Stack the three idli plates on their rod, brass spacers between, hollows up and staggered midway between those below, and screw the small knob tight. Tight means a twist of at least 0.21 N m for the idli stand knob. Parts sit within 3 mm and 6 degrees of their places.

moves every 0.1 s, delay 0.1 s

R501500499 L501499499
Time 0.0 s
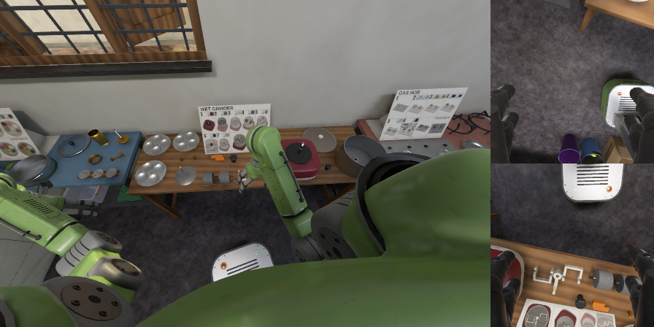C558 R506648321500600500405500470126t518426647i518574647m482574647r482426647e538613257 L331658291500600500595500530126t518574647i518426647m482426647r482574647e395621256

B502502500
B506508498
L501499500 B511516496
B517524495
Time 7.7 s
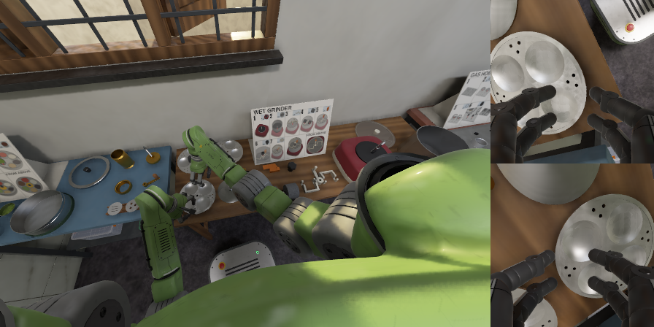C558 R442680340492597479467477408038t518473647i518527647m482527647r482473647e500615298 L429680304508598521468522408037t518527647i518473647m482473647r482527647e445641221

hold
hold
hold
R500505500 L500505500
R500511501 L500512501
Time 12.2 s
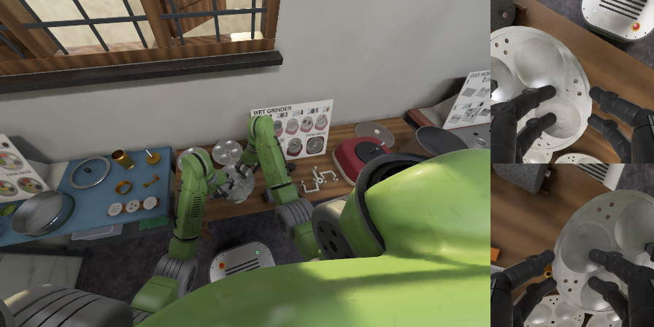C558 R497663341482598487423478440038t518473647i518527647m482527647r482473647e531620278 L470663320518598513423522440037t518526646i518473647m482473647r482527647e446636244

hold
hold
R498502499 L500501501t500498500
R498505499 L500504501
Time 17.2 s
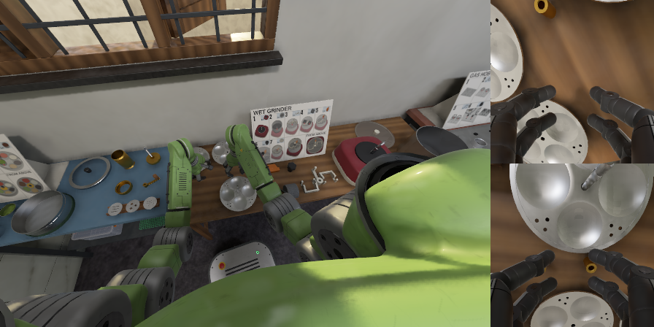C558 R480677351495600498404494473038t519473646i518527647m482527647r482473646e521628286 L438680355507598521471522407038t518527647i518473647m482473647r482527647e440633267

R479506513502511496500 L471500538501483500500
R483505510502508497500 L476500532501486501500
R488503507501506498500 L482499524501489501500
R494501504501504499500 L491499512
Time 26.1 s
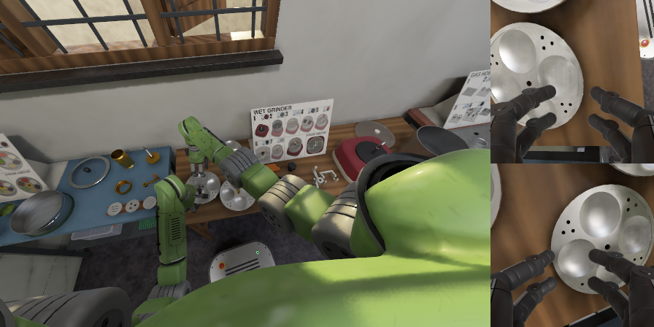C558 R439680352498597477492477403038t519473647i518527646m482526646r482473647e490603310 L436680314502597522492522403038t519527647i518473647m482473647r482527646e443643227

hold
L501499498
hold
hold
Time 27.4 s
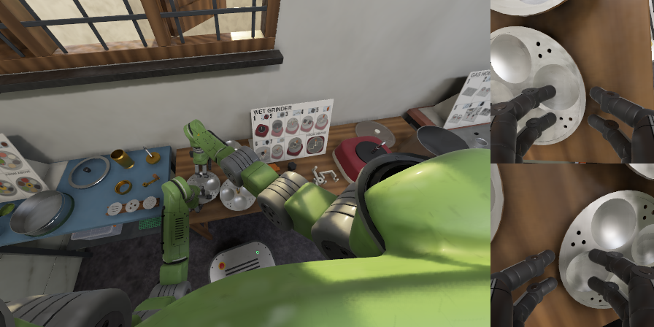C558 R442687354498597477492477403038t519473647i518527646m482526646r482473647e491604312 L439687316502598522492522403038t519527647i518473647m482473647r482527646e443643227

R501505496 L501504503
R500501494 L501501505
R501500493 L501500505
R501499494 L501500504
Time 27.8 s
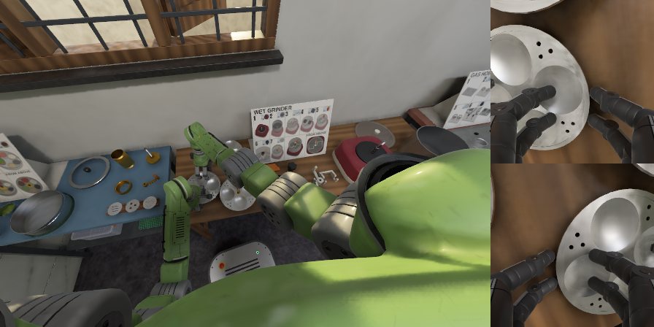C558 R442689353498597478492477403038t519473647i518527646m482526646r482473647e491605311 L439688318502597522492522403038t519527647i518473647m482473647r482527646e443643228

R501499496 L501499502
R501497497 L501497501t500499500
R501488498r500502499 L501488500r500498501
R502478498 L501477500
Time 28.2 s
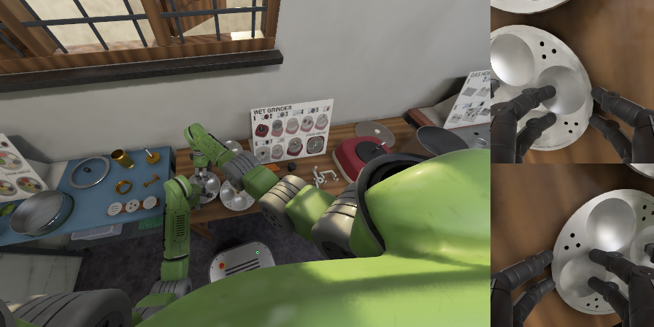C558 R442687352498597478492478403039t519472647i518527646m482526646r482471647e493606309 L439687318502598522492522403039t519529647i518473647m482473647r482529647e443643229

R509467497500503500500t500502499r500503499 L505467499500503500500t500497500r500497500
R520462495500507500500 L511462497500507500500
R532461492500512500500r500504499 L518460495500512500500t500497499r500496499
R541464490499515500500t499503499 L523463495500515500500
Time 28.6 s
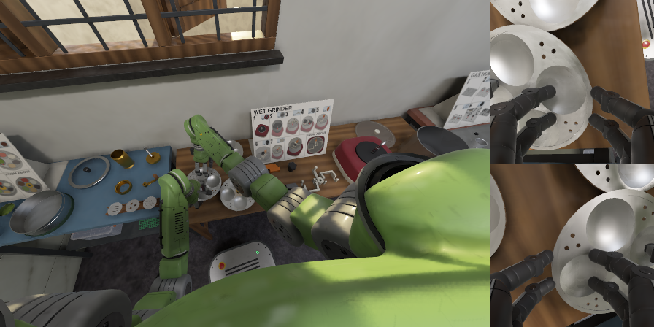C558 R449673350496598479483479404039t519472646i518527646m482526646r482471647e501609303 L443673317504597522483522404039t519528647i518473647m482473647r482528647e443642232

R545466488499517500500t500504499i500496499m500496499r500506498 L525465495500517500500t500497499
R546468488499518499500t500508498i500489497m500490497r500512497 L526467496500518500500r500496499
R548476486498519499500t500512497i500484496m500484496r500517496 L528474496500520500500
R551485484498520499500t500509498i500489497m500489498r500514497 L531483497500521500500
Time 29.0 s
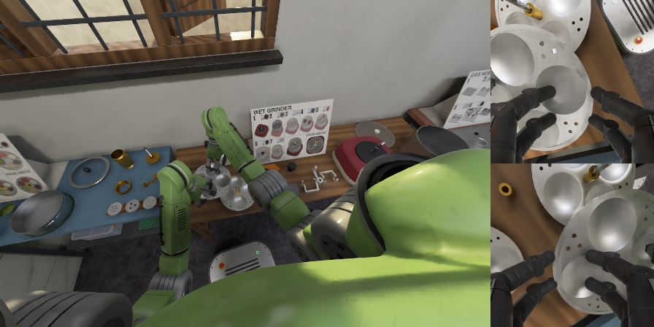C558 R465661347490598482462479410029t518475646i518520644m482520644r482475646e511611296 L451661316508597521463523410039t519528647i518473647m482473647r482529647e443639235

R554493481498521499500i500496500m500496500r500510498 L533491497499522500500t500495499
R554497480498522499500t500503500i500504502m500503502r500505499 L534494498500522499500r500493499
R552501480498521499500t500501500i500507503m500506502r500503500 L534497499500522499500t499493499
R547504481498519499500t500501500i500507502m500506502r500502500 L532501500500521499500r500492499
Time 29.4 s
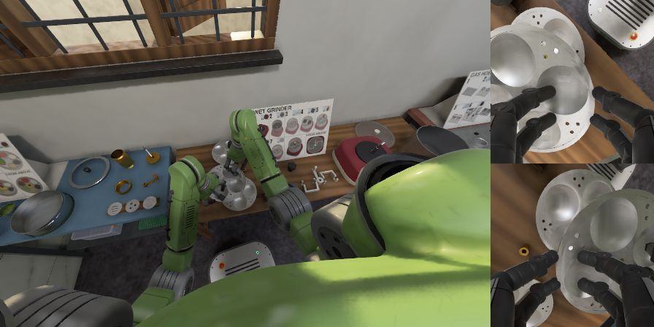C558 R486658340485598485437478425022t518477646i518515644m482514644r482477646e525614283 L464658314514598517438522425040t519530647i518473647m482473647r482530647e444636238

R533509485498514499500t500501500m500505501r500502500 L524507500500515499500t500493499
R518513491499509500500t500501500i500503501m500504501r500502500 L514511500501509499500t500493498r500492498
R507511495i500502501m500503501 L507508500
Rr500503499
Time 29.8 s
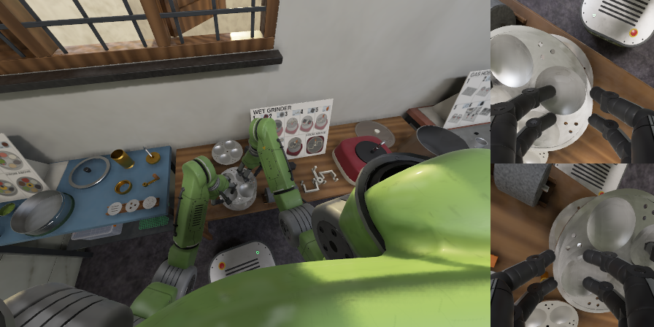C558 R498661336482598487425478438031t519474647i518520646m482520646r482473647e532618273 L472662314517598514425522438037t518527647i518473647m482473647r482527647e445637240

Rt500503499i500502500m500502500
Rm500502500r500504499 L501499499
Rt500503499r500504499
R499503497499501500500 L501502499500501500500
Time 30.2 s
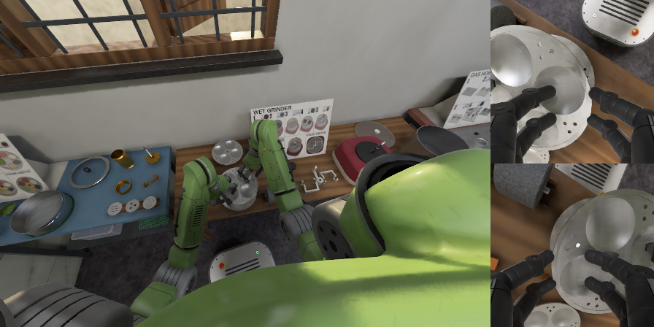C558 R499662336483598487425478438034t519472647i518522646m482523646r482472647e532619272 L473662314517598514425522438037t518526646i518473647m482473647r482526646e445637240

R499506497 L500504500t500496499
R499507498 L500505500500501500500
R498506499 L500505500
Lt501497500
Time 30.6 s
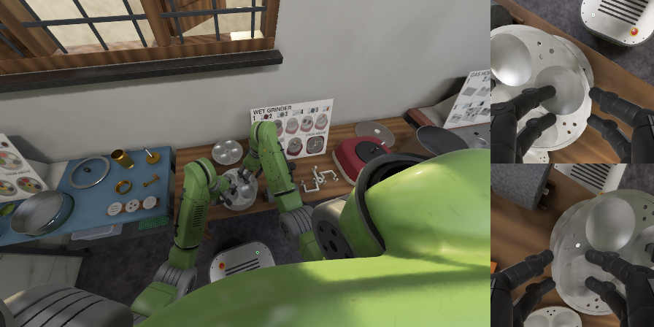C558 R499664335483597486424478439035t519472647i518523646m482523646r482472647e532620272 L472664314517598513424522439036t518526646i518473647m482473647r482526646e445638239

R499503498500500500500 Lr500496500
R499503498i500501501r500503500 Lt500498500
L501502500
R499502498 L501501500
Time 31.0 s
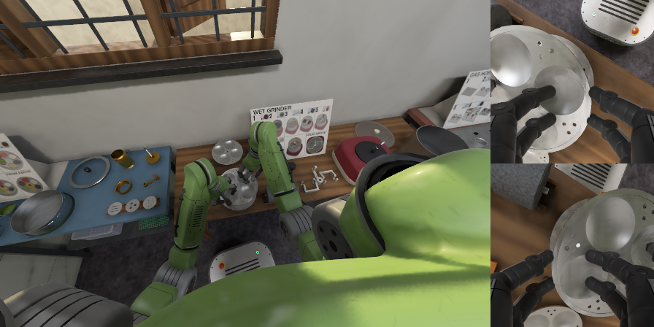C558 R499664336483598487424478439034t519472647i518523646m482523646r482472647e532620273 L472664314517598514424522439037t519526647i518473647m482473647r482526646e445638239

R499497498r500504499 L501496500
R499493498 L501492500t500498500r500497500
R499493498 L501492500t500498499r500497499
R499497498 L501496499t500498499
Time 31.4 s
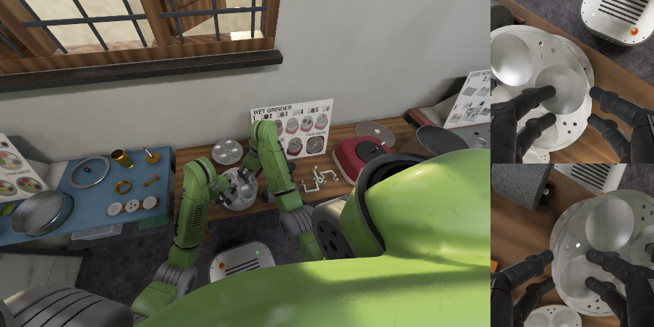C558 R499662335483598486424478439035t519472647i518523647m482523646r482472647e532619272 L472662314517598514424522439038t519527647i518473647m482473647r482527647e445637239

hold
L501499499
hold
R498503500 L501502500
R498505500500499500500 L501504499
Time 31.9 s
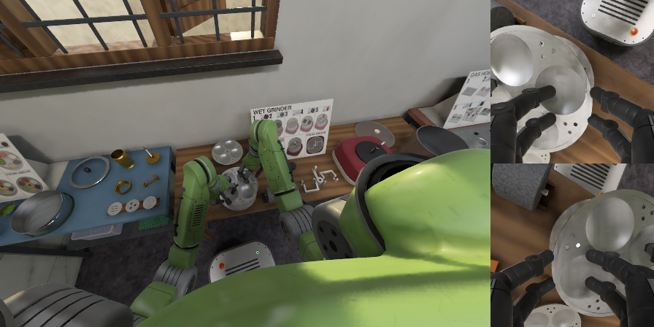C558 R499662335483598486424478439035t519472647i518524647m482523646r482472647e532619272 L472662314517598514424522439038t519527647i518473647m482473647r482527647e445637240

R498507499 L501506499500499499500
R499507499 L500505499
L500503500
Lt500497499
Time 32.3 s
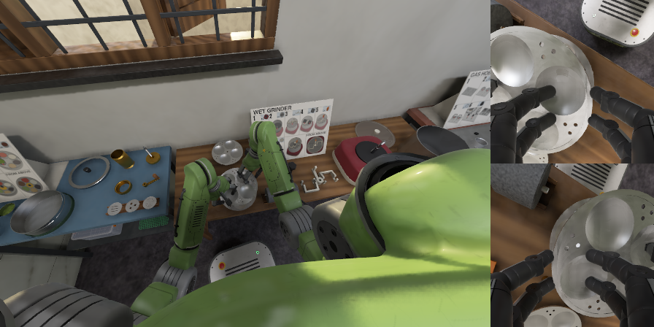C558 R499664336483598486424478438035t519472647i518524647m482523646r482472647e532620273 L472664314517598513424522438038t519527647i518473647m482473647r482527646e445638239

Rt500503500
Lr500495500
R499502498 L501501499
R499510498 L501509499
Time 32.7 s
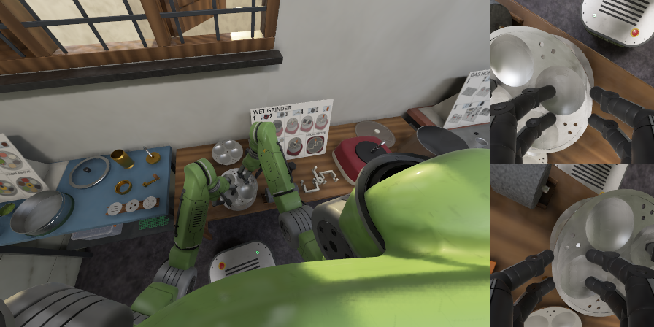C558 R499664336483598486424478439035t519472647i518524647m482523646r482472647e532620273 L472665314517598513424522438038t519527646i518473647m482473647r482527647e445638239

R499518498 L501517500
R499523499 L501521500r500495499
R500522499 L501521499
R500518499r500502500 L501516499t500501501r500494498
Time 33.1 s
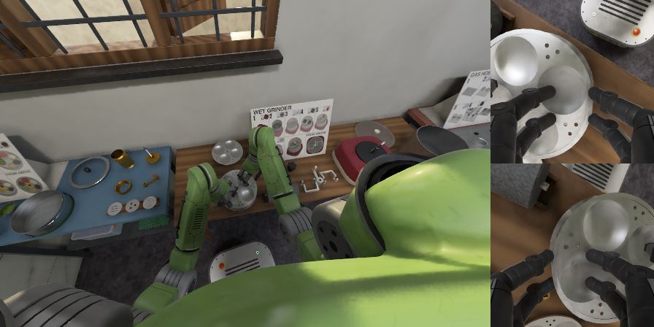C558 R498672335483598486424478438036t519472647i518524647m482523646r482473647e532624272 L472672314517598513424522438035t519525646i518473647m482473647r482528647e445640237

R499512499 L501511499t500502501
R499506498 L500505499
L500502499t500501500
Lt500501500
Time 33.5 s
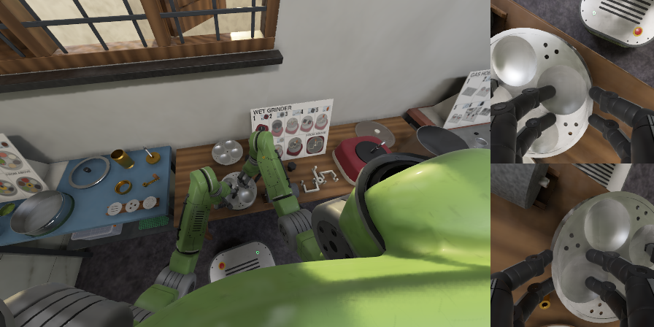C558 R499676335483598486424478438035t519472647i518524647m482523646r482474647e533626272 L472676314518597514424522438037t519526647i518473647m482473647r482528647e444641236

Lm500501499r500493498
R500501500 L500500498t500501500
R505501503 L496500495
R509499506 L492498492
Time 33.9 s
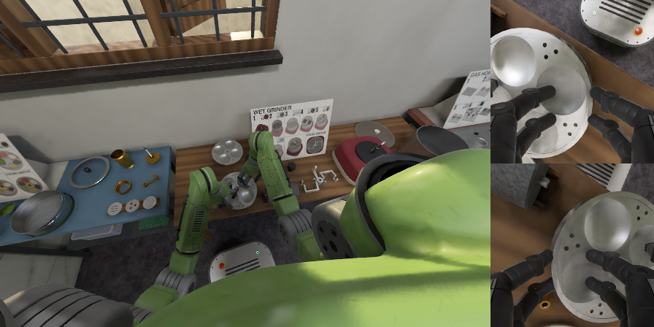C558 R499676336483598486424478438035t519473647i518524647m482523646r482474647e533626271 L472676314518597514424522438038t519527647i518473647m482473646r482527646e444641235

R507492505t500500499i500502500m500503501r500499500 L493492493
R503485502t500498500i500503500m500504501r500498500 L497485497r500502501
R500483499 L501483500r500505501
R499485498m500502500 L502484502m500500501r500505501
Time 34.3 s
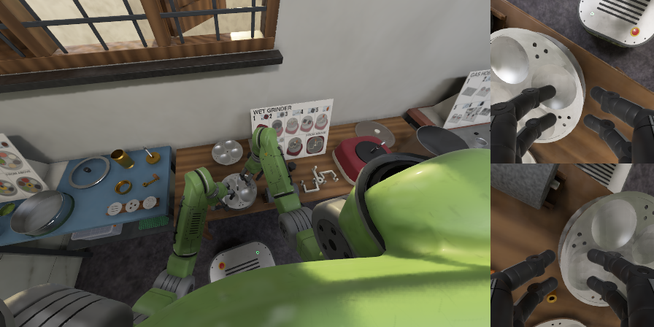C558 R501672337483598486424478439036t519474647i518526647m482526647r482474647e533625273 L470672312518597514425523438038t519528647i518473647m482473646r482523646e444641234

R499491498 L502491501
L501496500
R500499499
hold
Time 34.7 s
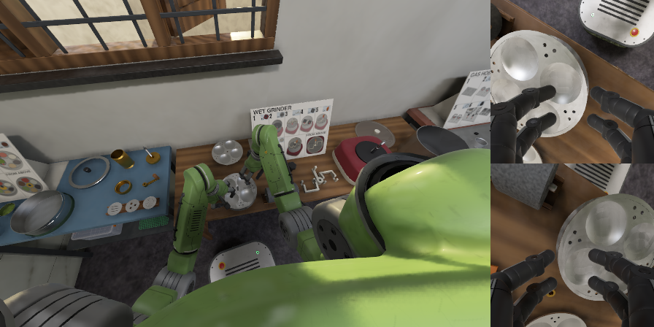C558 R501669337483598486424478439038t519473647i518527647m482527647r482473647e533623273 L471669313518597514424522438038t519528647i518473647m482473647r482527646e444640236

L500500499
hold
R498500505501503499500 L497500498
R493501516503508497500 L491499496
R488501528504514494500 L485499494
R485502538505519491500 L480500493
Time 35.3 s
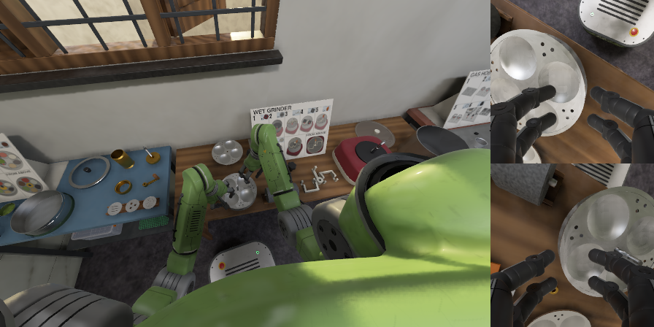C558 R500669340484598488421480442038t519473647i518527647m482527647r482473647e531624275 L469669312518597514424522438038t519528647i518473647m482473647r482527646e444640235

R483506542506521490500 L479501493
R483511541506521490500 L479500492
R487516532504517492500 L481499493
R492520519503510496500 L485499494
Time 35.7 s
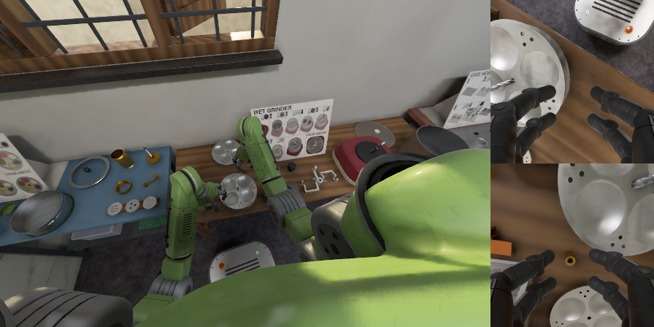C558 R493673358497600498405497468038t519473647i518527647m482527647r482473647e523624291 L460669309518597514425523438038t519528647i518473647m482473647r482527646e443640230

R496517507502504498500 L490500495500500501500
R500509501
hold
hold
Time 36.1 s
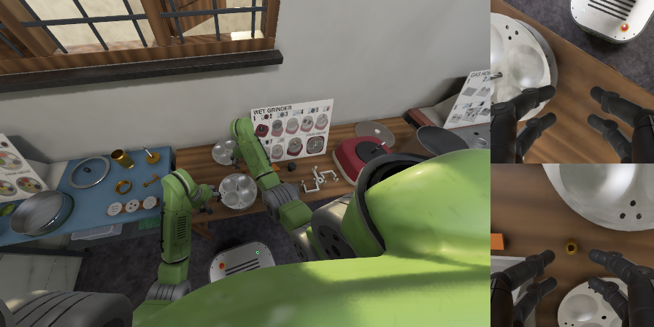C558 R492679362500600500403500474038t519473647i518527647m482527647r482473647e522626292 L457669308517597514424522439038t519528647i518473647m482473647r482527646e443639229

hold
hold
hold
L500500500
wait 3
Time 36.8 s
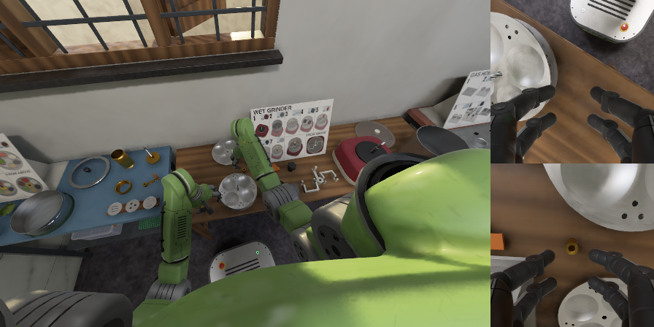C558 R492679362500600500403500474038t519473647i518527647m482527647r482473647e522626292 L456669308517598514424522438038t519528647i518473647m482473647r482527646e443639230

R500509499
R500519499
R500523499
R500519500
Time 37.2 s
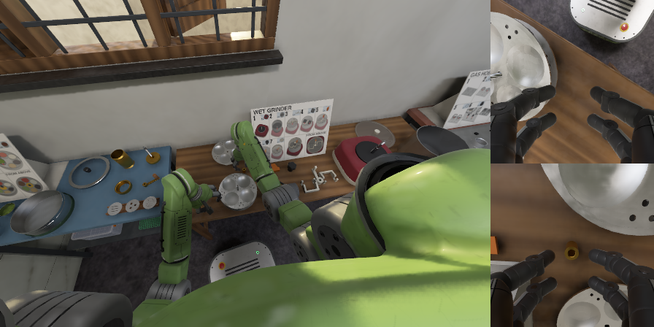C558 R492684362500600500403500474038t519473647i518527647m482527647r482473647e522627292 L456669308517598514424522438038t519528647i518473647m482473647r482527646e443639230

R500511499
hold
R500499499
hold
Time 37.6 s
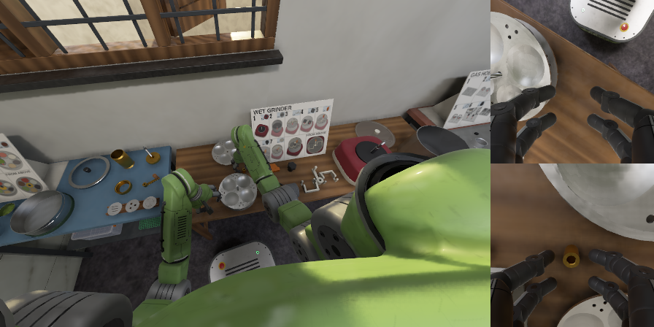C558 R492688362500600500403500474038t519473647i518527647m482527647r482473647e522628291 L456669308517598514424522438038t519528647i518473647m482473647r482527646e443639229

Rt500503500i500497500m500497500r500503500
Rt500509500i500491500m500491500r500509500
Rt500512500i500488500m500488500r500512500
Rt500511500i500488500m500488500r500512500
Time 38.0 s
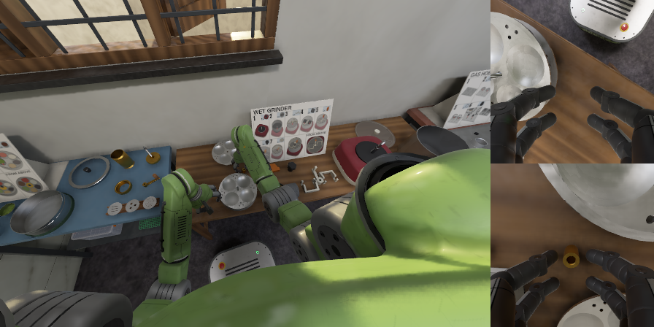C558 R492688362500600500403500474022t519481647i518520647m482520647r482480647e522628291 L456669308517598514424522438038t519528647i518473647m482473647r482527646e443639230

Rt500504499i500494498m500494498r500506498
Rt500507497i500490496m500490496r500510496
R500498499t500509496i500486494m500488495r500511495
R500488499i500488495m500491496
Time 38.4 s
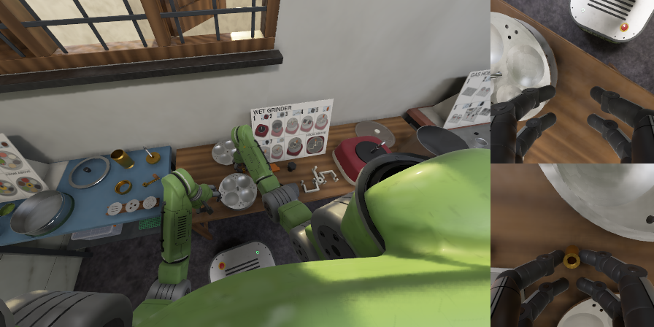C558 R492688362500600500403500474013t519485646i518515646m482510644r482490644e522628291 L456669308517598514424522438038t519528647i518473647m482473647r482527646e443639230

R500477497t500509496i500487495m500494498r500506498
R499465492t500509497i500489496m500497499r500503499
R497458485i500488496m500496499r500505499
R495458475
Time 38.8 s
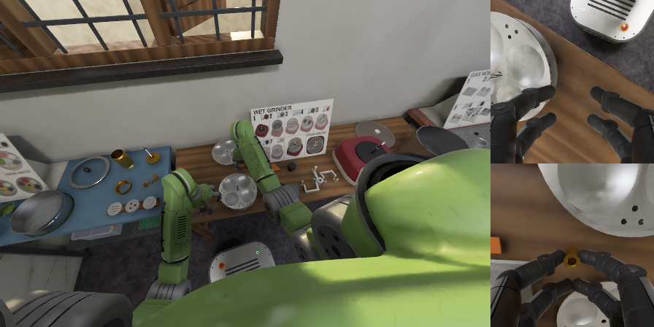C558 R491678360500600500403500474012t519486646i518514646m482506643r482493643e523627290 L456669308517598514424522438038t519528647i518473647m482473647r482527646e443639229

R493464466i500487495e503488480 Le500501501
R491469460r500504498e505488476 Le500502501
R490472457e506488474 Le500502501
R490477455
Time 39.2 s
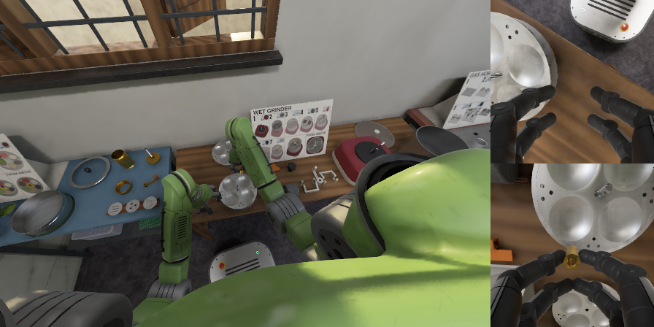C558 R488664347500600501403500474012t519486646i518514646m482507644r482494644e524623283 L456670308517598514424522438038t519528647i518473647m482473647r482527646e443640230

R491481457
R493492465
R495502476
R497505487499500500500
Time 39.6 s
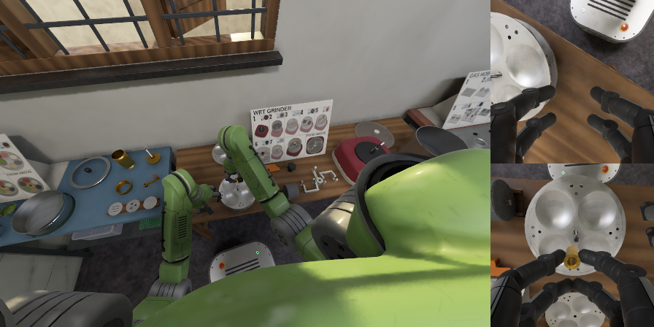C558 R485658332500600501403500474012t519486646i518514646m482507644r482494644e527621273 L456670309517598514424522438038t519528647i518473647m482473647r482527646e443641230

R499502495t500506498i500491497m500499500r500500499
Rt500504499i500495499m500503501r500497501
hold
Rt500504498i500494498 Le500506503
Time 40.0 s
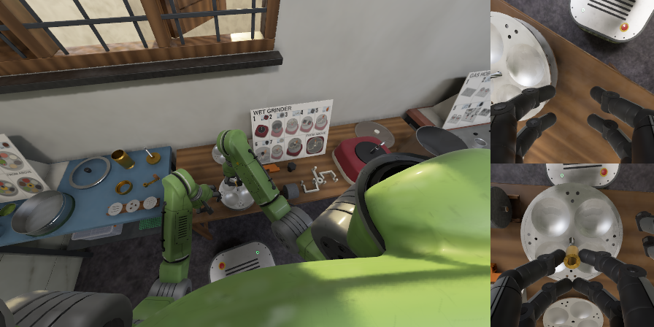C558 R484659329500600500403500474013t519486647i518515647m482508644r482492644e528622271 L456670309517598514424522438038t519528647i518473647m482473647r482527646e443641230

R501503497
R502506496
R501508497
R501511499e502504498
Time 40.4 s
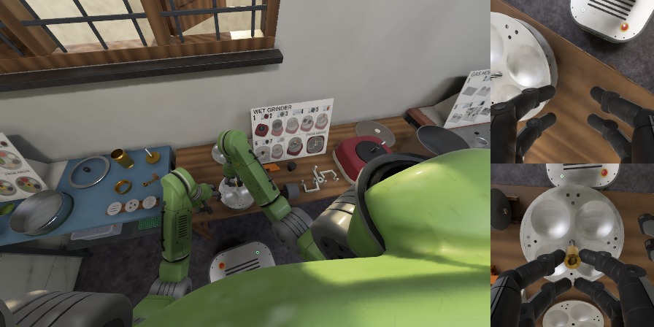C558 R485660329500600500403500474013t519486646i518515647m482509645r482491644e528622270 L456668309517598514424522439038t519528647i518473647m482473647r482527646e443641231

R500518499e502507497
R500524499e502510497
R500524499i500493498m500499500e502513497 Le500501501
R501517500t500505498i500493497m500498499r500502499
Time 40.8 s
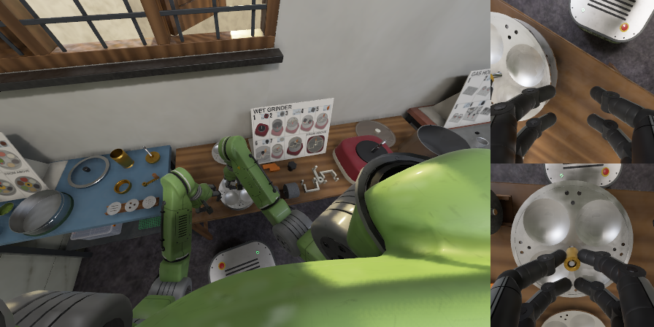C558 R485667329500600500403500474011t519487646i518514646m482509645r482491644e529624269 L456668309517598514424522438038t519528647i518473647m482473647r482527646e443641231

R501508499t500503499i500495498m500499500r500499500
R500502499r500499500
Rm500501500
Rt500504499r500500501
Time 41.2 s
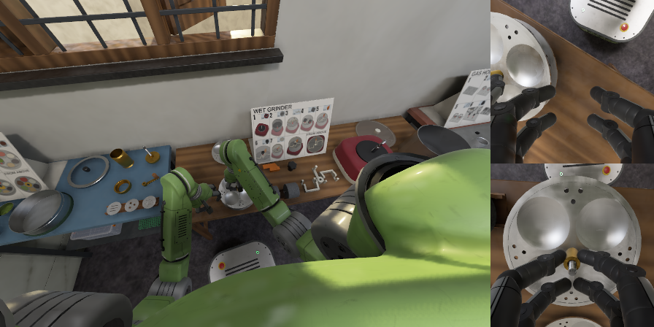C558 R485671329500600500403500474011t519486646i518514646m482508644r482491644e529626269 L456667309517598514424522438038t519528647i518473647m482473647r482527646e443640231

Rt500503499i500496499r500501500 L499500501
R500500499t500501500i500499500m500499500r500501500 L494500507500503500500
Rt500499500i500501500m500500501r500499499 L487500515500507500500
Rt500498500i500501500m500501501r500498500 L481500523500510500500
